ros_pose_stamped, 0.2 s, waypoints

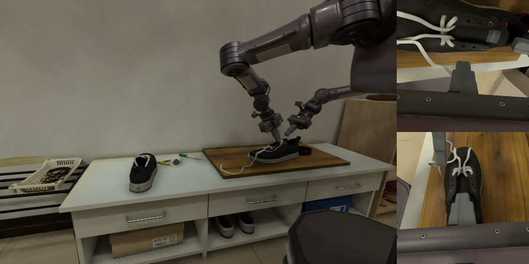R 494 -6 556, -9 76 -64, 99 12 0, 0. L 445 88 546, -8 -50 -86, 17 -86 48, 0. Base. Camera -331 704 808, 94 -25 -25, -25 -97 2
right_pose: {position: {x: 0.4936, y: -0.0064, z: 0.5558}, orientation: {x: -0.603, y: -0.677, z: -0.280, w: 0.315}}
right_gripper: {position: 0.0000}
left_pose: {position: {x: 0.4447, y: 0.0878, z: 0.5461}, orientation: {x: 0.963, y: 0.074, z: -0.059, w: 0.253}}
left_gripper: {position: 0.0000}
base: {forward: 0.0000, left: 0.0000, turn_left: 0.000}

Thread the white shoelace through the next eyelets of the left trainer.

right_pose: {position: {x: 0.4935, y: -0.0063, z: 0.5559}, orientation: {x: -0.603, y: -0.677, z: -0.280, w: 0.315}}
left_pose: {position: {x: 0.4484, y: 0.0909, z: 0.5644}, orientation: {x: 0.963, y: 0.074, z: -0.059, w: 0.253}}
base: {forward: 0.0001, left: 0.0000, turn_left: 0.000}
